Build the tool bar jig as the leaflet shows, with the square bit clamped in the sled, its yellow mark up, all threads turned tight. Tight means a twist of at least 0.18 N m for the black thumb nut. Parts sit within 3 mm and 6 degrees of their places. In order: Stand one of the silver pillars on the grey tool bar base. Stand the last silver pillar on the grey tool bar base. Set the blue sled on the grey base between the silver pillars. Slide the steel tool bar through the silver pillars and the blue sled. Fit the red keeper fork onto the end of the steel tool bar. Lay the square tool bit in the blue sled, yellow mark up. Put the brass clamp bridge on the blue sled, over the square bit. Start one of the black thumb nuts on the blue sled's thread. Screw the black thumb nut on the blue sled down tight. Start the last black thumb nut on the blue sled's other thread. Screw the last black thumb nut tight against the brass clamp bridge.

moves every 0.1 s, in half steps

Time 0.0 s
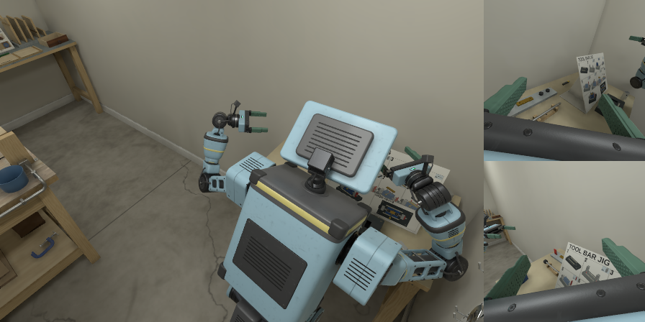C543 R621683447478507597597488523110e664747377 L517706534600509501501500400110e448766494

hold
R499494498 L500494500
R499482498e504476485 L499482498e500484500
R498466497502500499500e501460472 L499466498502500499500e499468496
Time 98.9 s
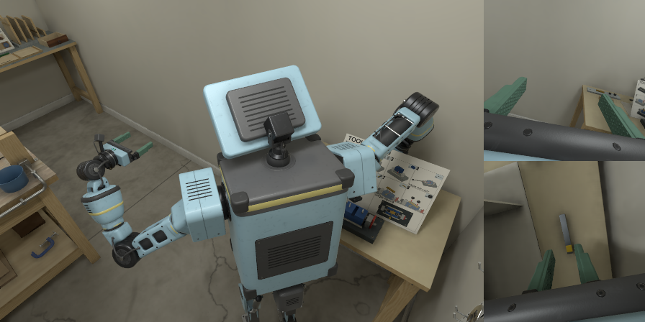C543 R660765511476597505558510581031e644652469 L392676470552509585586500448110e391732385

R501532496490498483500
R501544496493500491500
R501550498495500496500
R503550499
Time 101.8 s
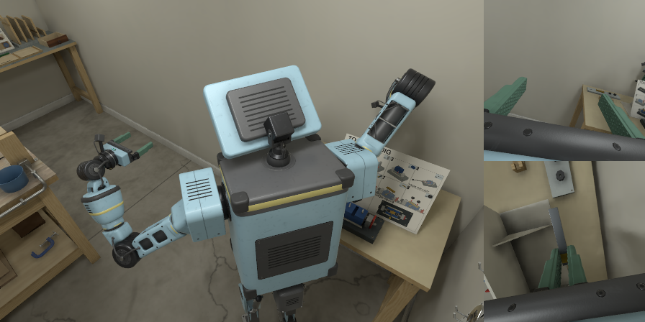C543 R643725519483599500561510579011e629626462 L392676470552509585585500448110e391732385

R457406515500502500500e503474450
R452412513500504500500e505480455
R444416510e506484457
R436426502501504503500e510490459
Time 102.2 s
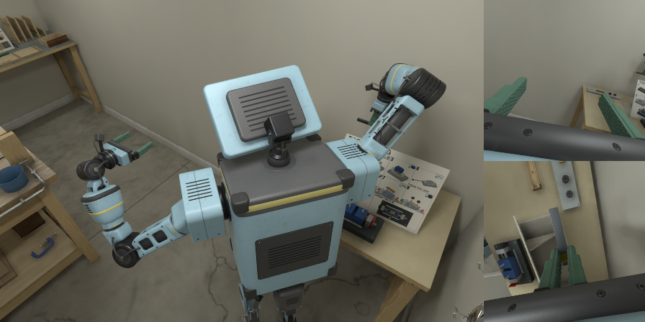C543 R632706522484599501562509578011e629621452 L392675470552508585586500448110e391732385

R427442494e513496462
R421464483500502500500e517502464
R415486470500504500500e522508466
R412508460499504502500e529516471
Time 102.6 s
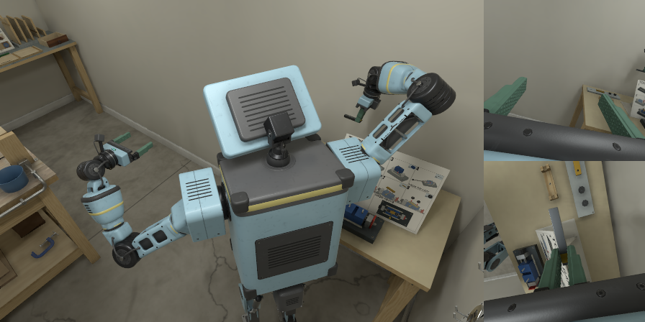C543 R614700517484599502564509576011e633621444 L392676470552509585585500448110e391732385

R416522453e533522477
R417532449499502502500e535528484
R420532448499504502500e533532492
R432528455e530532501
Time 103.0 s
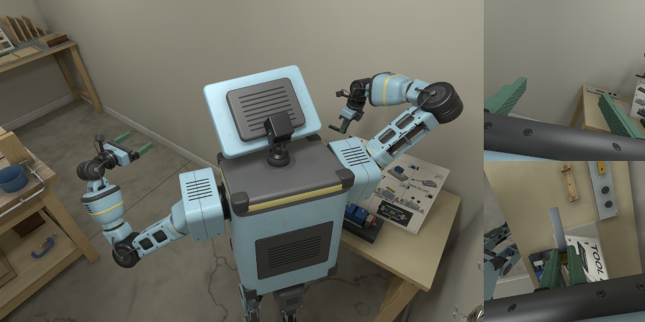C543 R596706505484599502565509575011e640627440 L392676470552509585585500448110e391732385

R448520464e518518503
R465514475e503502503
R478508485e495496502
R488504493e497498503
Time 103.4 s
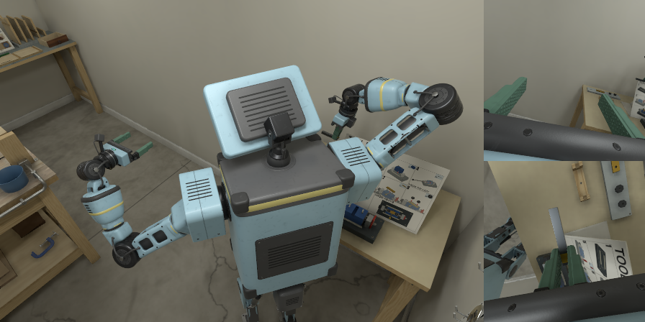C543 R589709500484599502566509575011e641628441 L392676470552509585586500448110e391732385

hold
hold
hold
hold
R500500500 B500503497
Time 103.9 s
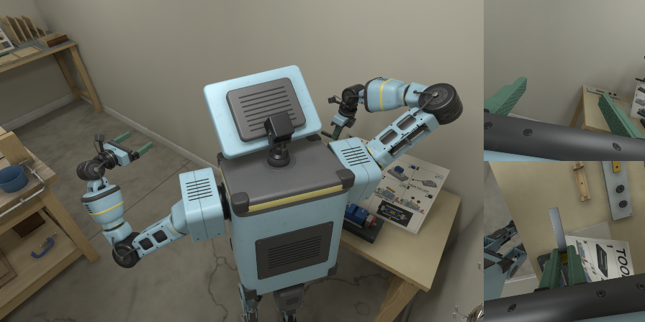C543 R589709500484599502566510575011e641628441 L392676470552509585586500448110e391732385

B500507490
B500512483
B499516477
B499521471
